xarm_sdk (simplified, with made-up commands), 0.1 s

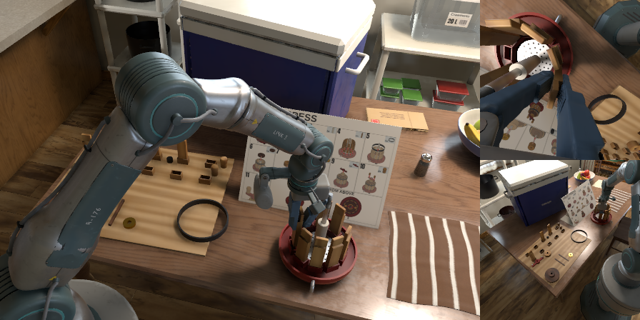R 363 -476 910, 0 0 -100, -14 99 0, 13. Base. Camera -298 -365 1706, 74 4 -67, 7 -100 2
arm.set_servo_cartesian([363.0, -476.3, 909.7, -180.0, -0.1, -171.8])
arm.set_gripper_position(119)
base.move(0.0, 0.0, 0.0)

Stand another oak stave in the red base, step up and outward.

arm.set_servo_cartesian([362.6, -475.8, 902.8, -180.2, 0.1, -171.8])
arm.set_gripper_position(0)
base.move(-0.1, -0.1, 0.0)
